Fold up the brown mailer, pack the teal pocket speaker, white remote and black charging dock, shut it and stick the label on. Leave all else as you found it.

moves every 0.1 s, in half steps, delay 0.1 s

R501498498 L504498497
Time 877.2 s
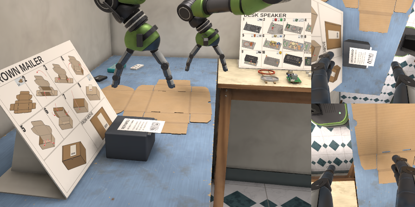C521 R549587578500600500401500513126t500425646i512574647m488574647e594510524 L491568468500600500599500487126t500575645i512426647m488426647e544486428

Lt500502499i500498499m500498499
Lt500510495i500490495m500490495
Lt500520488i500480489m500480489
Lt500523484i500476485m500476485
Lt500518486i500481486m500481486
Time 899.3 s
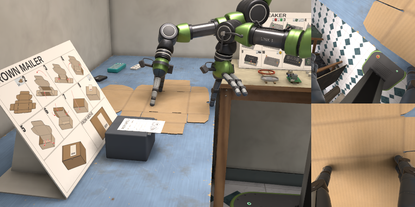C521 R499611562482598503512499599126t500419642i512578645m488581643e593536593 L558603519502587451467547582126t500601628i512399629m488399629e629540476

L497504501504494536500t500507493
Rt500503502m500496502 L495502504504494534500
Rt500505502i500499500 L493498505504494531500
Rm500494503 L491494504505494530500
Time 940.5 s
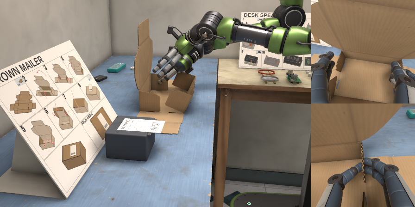C521 R505603584426566511515500599000t500494644i512509646m488508646e632542599 L502576548426567506508500600126t500575646i512426646m488426647e618542487

L466448504499500506500
L452462506
L436482509
L426500511
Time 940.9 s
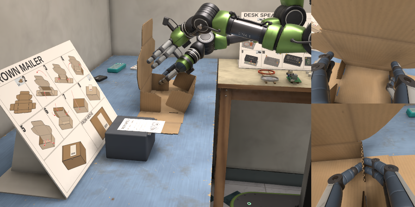C521 R506603584426566511515500599000t500494644i512509646m488508646e632542599 L494569549424565506508500600126t500575646i512426646m488426647e612542490

L422510511
L422516511
L424522511
L434524508
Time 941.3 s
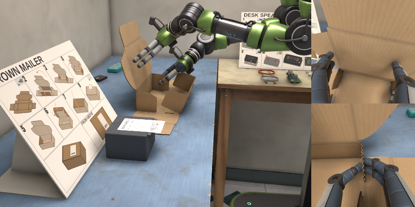C521 R506603585426566511515500599000t500494644i512509646m488508646e632542599 L482572551424565506508500600126t500577645i512426646m488426647e601541495

L452520506t500498501
L491510500501498498500t500497501
L530500495
L576492489499498493500t500497502
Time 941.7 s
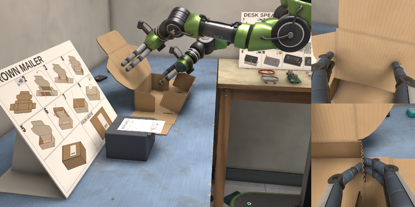C521 R506604585426566511515500599000t500494644i512509646m488508646e633542599 L478574552424565506508500600126t500576645i512426646m488426647e598541496

L607490482498498490500t500497502
L622490470494498486500
L624496455491496484500
L619502439485494481500t500501499
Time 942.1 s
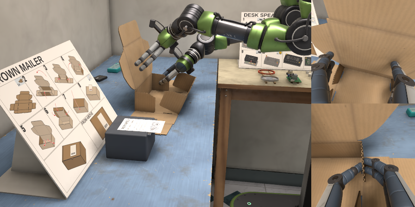C521 R506604585426566511515500599000t500494644i512509646m488508646e633542599 L493573548428569505507501600126t500574647i512426646m488426647e611542490

L615506428484494480500
L612508421482492479500
Ri500489495 L611510419480492478500
L609514427478492477500
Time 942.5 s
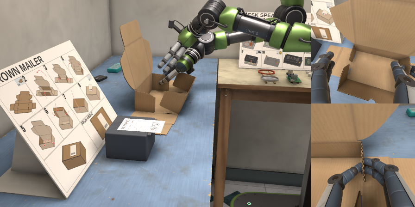C521 R506604585426566511515500599000t500494644i512509646m488508646e632542599 L512574537436577496505509599126t500575646i512426646m488426647e625542484

L605518438476490476500
L599524460473488474500
L591534478469486472500
L576550493466484470500
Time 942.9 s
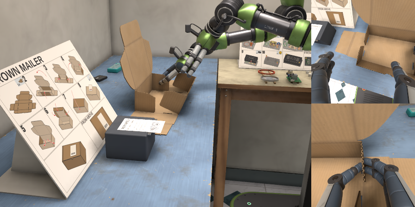C521 R506604585426566511515500599000t500494644i512508646m488508646e632542599 L530578527449583480501524597126t500575645i512426646m488426647e633540479

L558568502467484473500
L529572504473488479500
L508566506482492486500
L498546504491496491500
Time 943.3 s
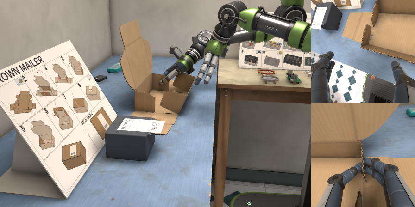C521 R506604585426566511515500599000t500494644i512508646m488508646e632542599 L537588526460584464498539592126t500575645i512426646m488426647e628541479

hold
hold
hold
hold
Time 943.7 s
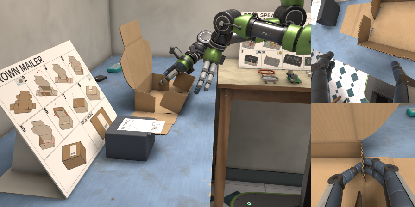C521 R506604585426566511515500599000t500494644i512508646m488508646e632542599 L537592527463585461498541591126t500575645i512426646m488426647e626541480

L488498498500504500500
L477498497500506500500
L467498494500508500500
L467500494500508500500
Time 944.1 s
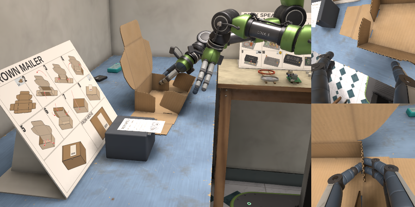C521 R506604585426566511515500599000t500494644i512508646m488508646e632542599 L534592526463585462501541591126t500575645i512426646m488426647e625542481

L465500493500508500500
L464500495500508500500
R508514498500502504500 L464498495499508502500
R509514496502506513500 L467500494499506502500
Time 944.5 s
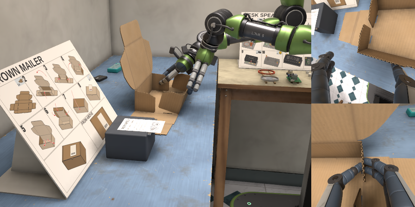C521 R506604585425566511515500599000t500494644i512508646m488508646e633542599 L528592525461585464505541591126t500575645i512426646m488426647e622542484

R512514495504508518500 L476500494
R512514495505510521500 L488500498500502500500
R512514495504510522500
R512516495504510522500
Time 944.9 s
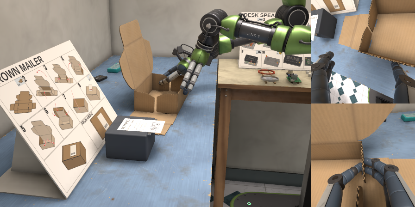C521 R506604584419556516520500598000t500494644i512509646m488508645e635542600 L525592525460585464507541591126t500575645i512426646m488426647e620542485

R511518497
R510522498 L501498498t500501500
R510522498501502503500t500513493i500490496m500490496
L502498496
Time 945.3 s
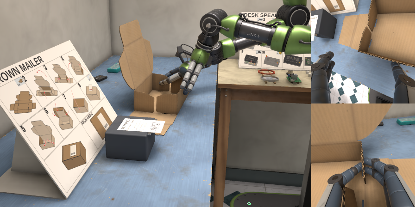C521 R507604584416552519522501597000t500494644i512508646m488508645e636542600 L525592525460584464507541591126t500575646i512426646m488426647e620542486

L511490483503494499500
L522480467504488497500
R508518498 L533466443507480495500
L534458423508472493500
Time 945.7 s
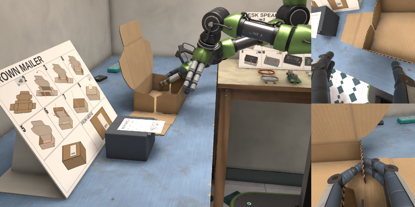C521 R507605584417552518522501598000t500493644i512508646m488508645e636542600 L528589520463586464502539592126t500576645i512426646m488426647e624542484

L519456408509464491500
L501460405510458490500
L485464404510456490500
L477468406510454490500
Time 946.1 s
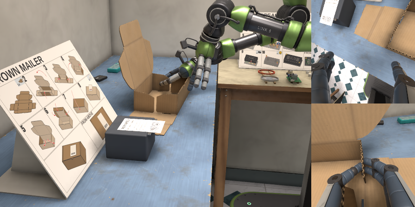C521 R507605584417552518522501598000t500493644i512508646m488508646e635542600 L530583505475590463484534593126t500576646i512426646m488426647e627542485

L467482412510454490500
L457494418508454489500
L449506425508454489500
L445510428508454489500
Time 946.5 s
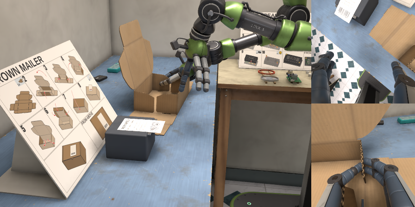C521 R507605584417552518522501598000t500493644i512508646m488508646e636542600 L523581490493593464460530587126t500576646i512426646m488426647e619542489

L445514428507454490500
L447516429509454491500
L453526432511454492500
L459534437512454495500
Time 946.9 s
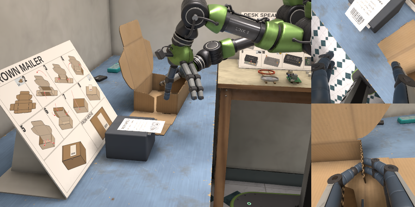C521 R507605584417552518522501598000t500493644i512508646m488508646e636542600 L515584479507595470440528575126t500576646i512426646m488426647e607542489

L461540441512454495500
L464546444511456497500
L471566457508466498500
L481584472505478498500
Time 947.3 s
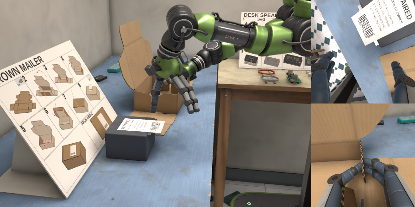C521 R507605584417552518522501598000t500494644i512508646m488508646e636542600 L509592471515596478426526562126t500576646i512426646m488426647e599541487

L491580486503488499500
L497564494
L499548497
L501538503
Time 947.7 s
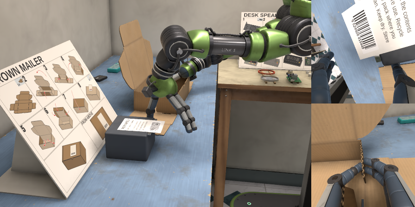C521 R507605584417552518522501598000t500494644i512508646m488508646e636542600 L508603469517596480423526558126t500576646i512426646m488426647e597541486

L504528514
L506516523
L507506524
L506504519
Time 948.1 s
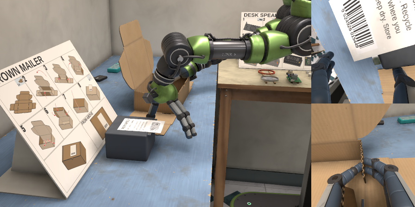C521 R507605584417552518522501598000t500494644i512508646m488508646e636542600 L508606472516597480422525558126t500575646i512426646m488426647e598541487

hold
hold
hold
Rt500516492i500488495m500487495 L498506508502506496500t500503498
Rt500524486i500481491m500481491 L492506507503510495500
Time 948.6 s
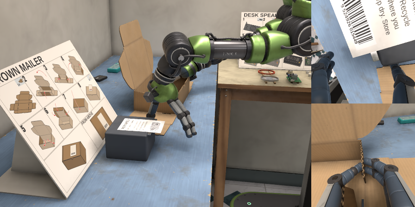C521 R507605584417552518522501598000t500494644i512508646m488509646e636542600 L508606472515597480422524557126t500572647i512426646m488426647e598541487

Rt500525485i500480490m500479490 L489504503509510491500t500505498
Rt500525484 L493502501517508489500t500507497
L496502500523506487500t500509496
L498502499528504486500t500509496
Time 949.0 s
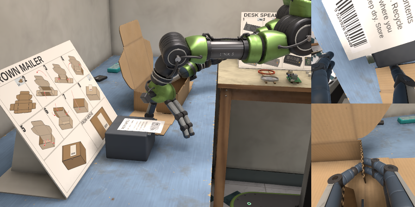C521 R507605584417552518522501598000t500494644i512508646m488508646e636542600 L507606472518597484424523560126t500571647i512426646m488426647e594540485

L497500501529504484500t500509496
L498498504531504485500t500510496
L500496504530506486500t500510496
L501494507530506486500t500511495
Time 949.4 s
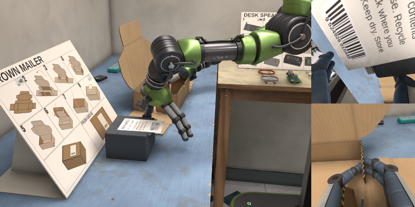C521 R507605584417552518522501598000t500494644i512508646m488508646e636542600 L506606471526597501426520564126t500572647i512426646m488426647e587538482

L503494511527506487500
L502492513526508489500t500511495
L505490516524508490500t500512495
L506488519523510492500t500512494
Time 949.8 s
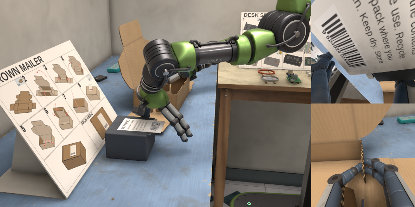C521 R507605584417552518522501598000t500495644i512508646m488508646e636542600 L505605470531594513426515566126t500574646i512426646m488426647e582536479

L507486524518510492500t500511494
L510486528513510493500
R505510496 L512484533t500511495
R505506496 L515484540502510496500t500512495
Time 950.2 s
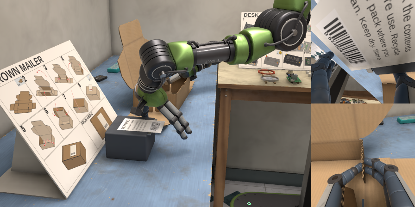C521 R507605584417552518522501598000t500495644i512509646m488508646e636542600 L506602472533592520426512567126t500576645i512426646m488426647e581536478

L515486544494510499500t500509496
L509478534490506506500t500494503i500502500m500502500
L506474535493514512500t500488505i500504501m500504501
L504468534496524520500t500490504i500503500m500503500
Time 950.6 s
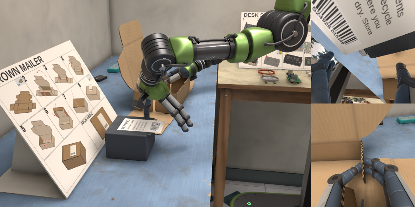C521 R507605584417552519522501597000t500494644i512508646m488508646e636542600 L508599479532594515430513570126t500578644i512428647m488428647e585538481

L502460539500532525500t500492503i500504501m500503501
L500458543503534529500t500484505i500511503m500511503
L500460547505532530500t500496501i500501500m500500499
L499464549507528529500t500492502i500506501m500505501
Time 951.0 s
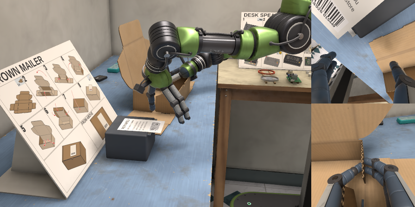C521 R507605584417552519522501598000t500494644i512508646m488508646e636542600 L507594485521597511440504580114t500566648i512435649m488435649e591539484

L500470550510524528500t500505497i500498498m500497498
L500474547510522528500t500502497i500500498m500501498
L499480540509520525500t500502497i500500498
L498484533507516522500t500498499m500502499
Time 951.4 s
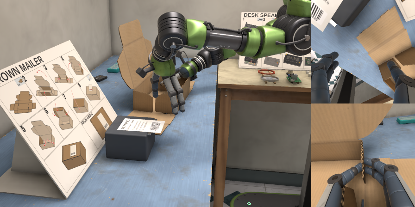C521 R507605584417552519522501598000t500494644i512508646m488508646e636542600 L507588493506599514454490588115t500567646i512436647m488435647e596541486

Lt500494501i500505501m500505501
Lt500499500i500500501m500501500
L501500503i500499500
L502500501
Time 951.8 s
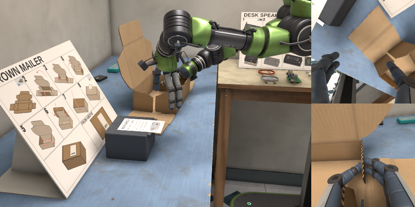C521 R507605584417552519522501598000t500494644i512508646m488508646e636542600 L506587496501599515458486590111t500565646i512436647m488437647e598541486

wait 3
Lt500503500i500497500m500497500
hold
Lt500502500i500498500
hold
Lt500504500i500496500m500496500
Lt500505500i500495500m500494500
hold
Lt500502500
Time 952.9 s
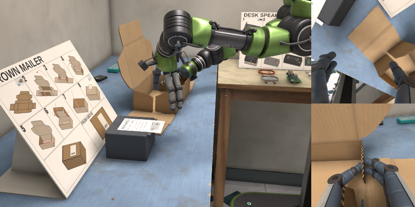C521 R507605584417552519522501598000t500494644i512508646m488508646e636542600 L506587496501599515458486590126t500573645i512428647m488427646e598541486

L501500498t500503500i500498500m500498500
L500502484494494499500t500502500i500498500
L497508467487486495500
L496514448477476492500
L495520436472468489500
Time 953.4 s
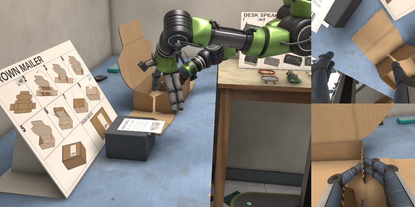C521 R507605584417552519522501598000t500494644i512508646m488508646e636542600 L506589491503600508451495587126t500575645i512426646m488426646e598541486

L492522430467466489500
L492524426465464488500
L492522426465464488500
L493526428467466489500
